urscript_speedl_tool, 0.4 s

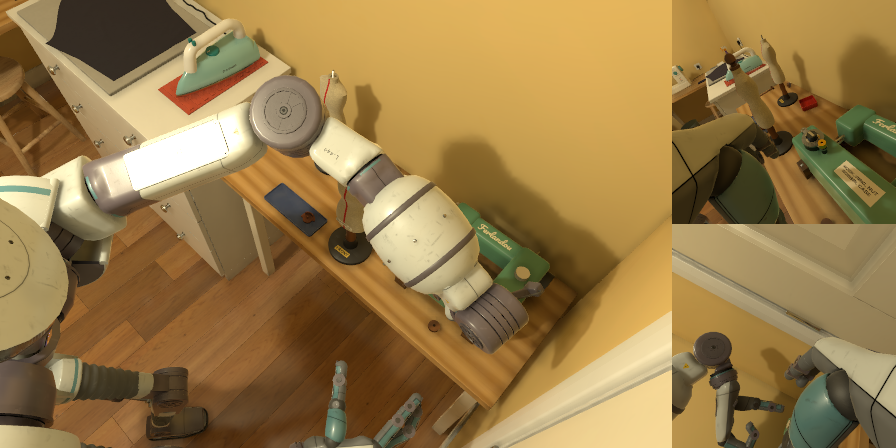R 74 908 219, 41 -12 90, 91 -1 -41, 119, tips 21 -14 152, 30 130 154, 6 130 155. L 224 936 404, 14 99 9, 55 0 -84, 83, tips 21 12 152, 21 -129 153, 8 -54 94. Base. Camera 1930, 0 85 53, 100 0 0

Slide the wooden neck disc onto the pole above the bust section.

speedl(in_tool([0.000, 0.000, 0.000, 0.00, 0.00, 0.00]), a=5) # right
rq_move(0) # right
set_thumb([0.000, 0.000, 0.000]) # right
set_index([0.000, 0.000, 0.000]) # right
set_middle([0.000, 0.000, 0.000]) # right
speedl(in_tool([-0.004, -0.003, 0.109, 0.01, -0.12, -0.06]), a=5) # left
rq_move(126) # left
set_thumb([0.001, -0.034, 0.001]) # left
set_index([0.000, 0.037, 0.005]) # left
set_middle([0.000, 0.000, 0.000]) # left
set_base([0.000, 0.000, 0.000])
